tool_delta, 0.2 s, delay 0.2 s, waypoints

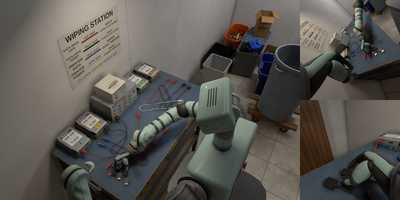R -154 1115 582, -4 67 -74, -100 0 6, 21, tips 13 16 104, 13 62 105, 5 36 63. L -243 900 454, -17 99 2, -14 0 -99, 7, tips 13 -25 105, 13 -54 105, 5 -37 62. Base. Camera 1132, 0 71 70, 100 0 0

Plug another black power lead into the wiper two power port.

R495499506501501499490t500506500i500495500m500500498 L500499500500500500501t500500500i500500500m500500500 B500501500
